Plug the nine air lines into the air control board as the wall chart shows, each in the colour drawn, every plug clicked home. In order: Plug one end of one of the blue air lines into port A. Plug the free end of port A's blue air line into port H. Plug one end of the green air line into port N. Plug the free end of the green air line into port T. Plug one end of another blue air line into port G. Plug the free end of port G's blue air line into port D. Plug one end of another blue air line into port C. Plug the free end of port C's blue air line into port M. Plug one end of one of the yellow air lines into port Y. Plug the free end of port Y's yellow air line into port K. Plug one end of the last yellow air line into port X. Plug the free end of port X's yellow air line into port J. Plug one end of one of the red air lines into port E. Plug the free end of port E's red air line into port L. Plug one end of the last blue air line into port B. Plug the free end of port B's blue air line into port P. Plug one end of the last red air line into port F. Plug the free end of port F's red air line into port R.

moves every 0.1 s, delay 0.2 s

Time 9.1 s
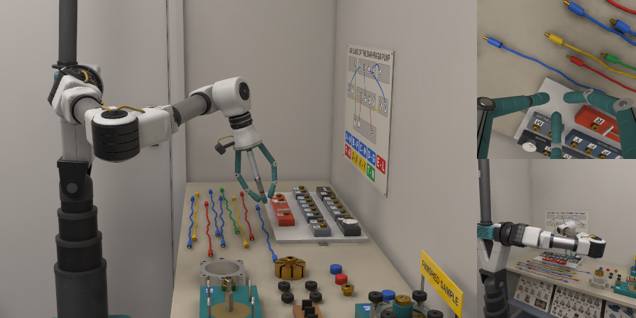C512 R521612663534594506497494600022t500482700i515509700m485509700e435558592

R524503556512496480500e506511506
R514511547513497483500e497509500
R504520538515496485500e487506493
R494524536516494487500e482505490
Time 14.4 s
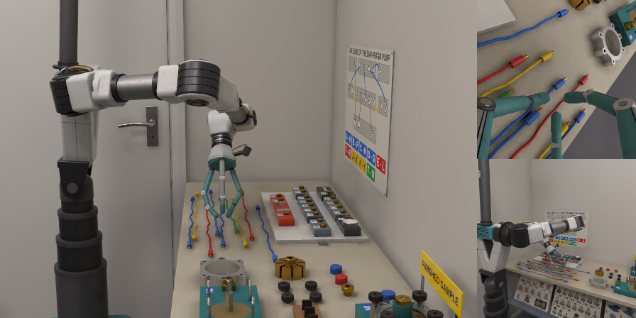C512 R490625666502574433415466460022t500483700i515509700m485509700e476533635

R500522473500502500500e492500483
R500525469e490506479
R500527472500502500500e491512480
R500526478e494511486
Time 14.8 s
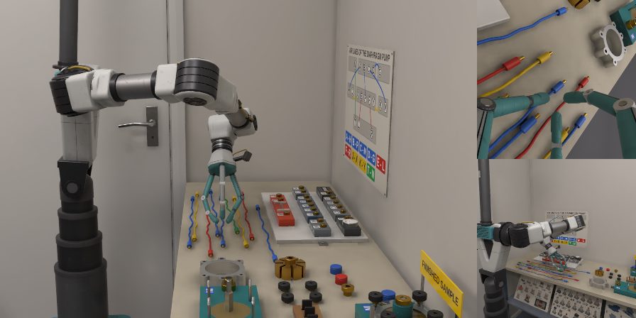C512 R490630660502574433414466461022t500483700i515509700m485509700e474533631

R499523486
R499519493
R498512498
hold
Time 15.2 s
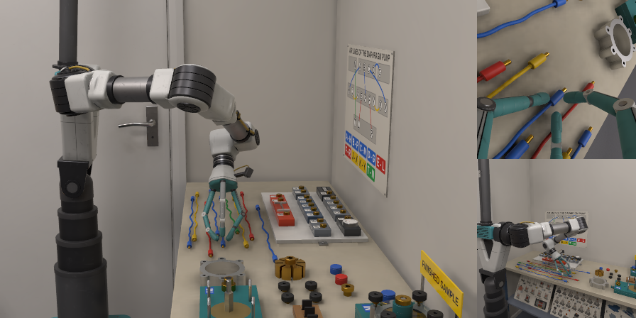C512 R490639652500574433414466462022t500483700i515509700m485509700e473537628

R498506499501500500500
Rt500495502m498498501
R497506499t500494502m497497501
Rt500493503m496497501
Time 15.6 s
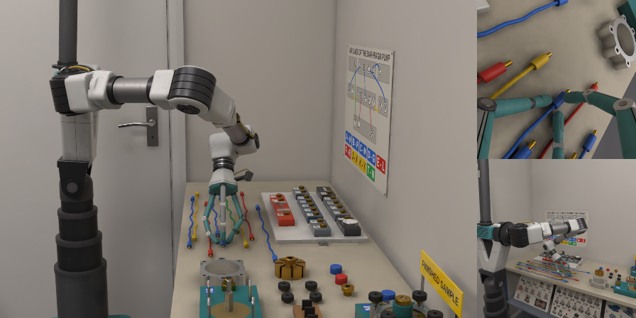C512 R491640652501574433413467462019t500487698i515509700m487511699e473537628

Rt500504503i496498500m508490501
Rt500507503m505489502
Rt500507503m504488502
Rt500501502m503488500
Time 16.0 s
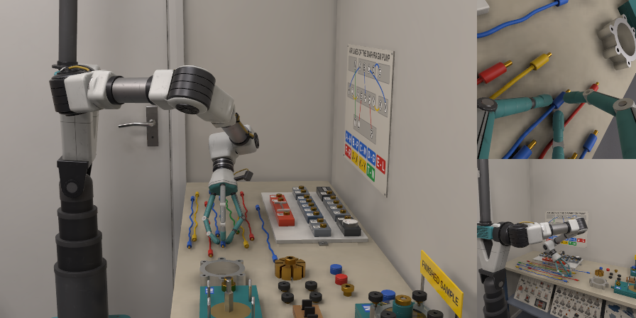C512 R491640653502575433413468462010t500491699i513508700m492506700e473537628

Rt500497501m502487498
Rt500493499m501487496
hold
hold
